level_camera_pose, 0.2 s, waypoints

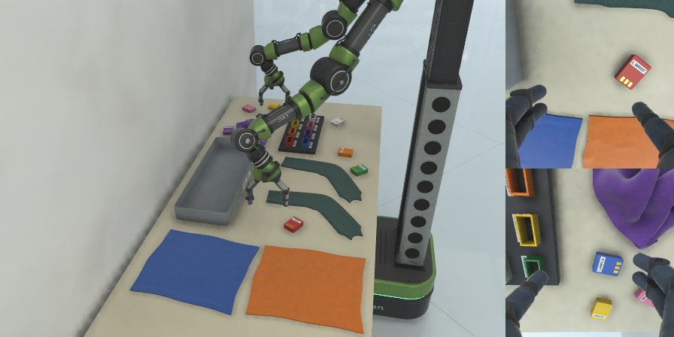R 61 963 1996, -2 100 4, -99 -2 11, 99, tips 0 -58 145, 12 57 147, -12 57 147. L 12 961 1253, 0 100 0, 97 0 -24, 99, tips 0 59 146, 12 -57 147, -12 -57 147. Base. Camera 1080, -2 55 83, 100 4 0
R515741749498600504401498511099t500500500i500500500m500500500 L503740563500600500597500476099t500500500i500500500m500500500 B500500500

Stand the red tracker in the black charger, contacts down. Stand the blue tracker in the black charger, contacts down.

R515741751495599509400495494078t500512500i500488500m500488500 L508741564500600500597500477079t500489500i500511500m500511500 B501500500
